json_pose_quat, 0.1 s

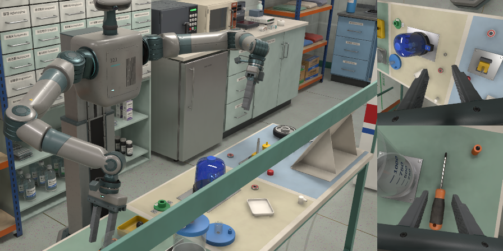R 595 -569 61, 7 -33 -94, -100 -5 -5, 52. L 589 277 296, 11 -45 -88, -33 82 -46, 52. Base. Camera 1623 -1442 1020, -57 73 -38, 78 63 3
{"right": {"position": [0.595, -0.569, 0.061], "rotation": [0.096, 0.712, -0.682, 0.140], "gripper": 0.052}, "left": {"position": [0.589, 0.277, 0.296], "rotation": [0.011, -0.176, 0.955, -0.240], "gripper": 0.052}, "base": [0.000, 0.000, 0.000]}

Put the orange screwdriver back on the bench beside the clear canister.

{"right": {"position": [0.592, -0.557, 0.131], "rotation": [0.097, 0.711, -0.682, 0.139]}, "left": {"rotation": [0.011, -0.176, 0.954, -0.241]}}
